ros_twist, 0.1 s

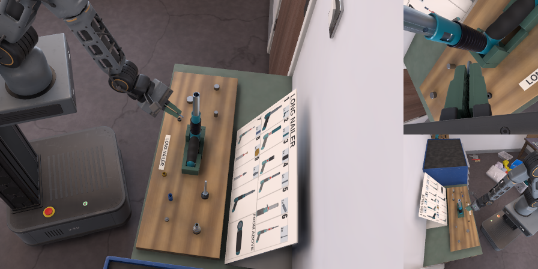R 479 -245 158, 68 -35 -64, -72 -50 -49, 3. Camera 356 -950 1132, 16 52 -84, 97 -26 2

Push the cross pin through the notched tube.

twist: {linear: {x: -0.001, y: -0.016, z: 0.020}, angular: {x: -0.53, y: -0.42, z: 0.22}}
gripper: {position: 0.000}
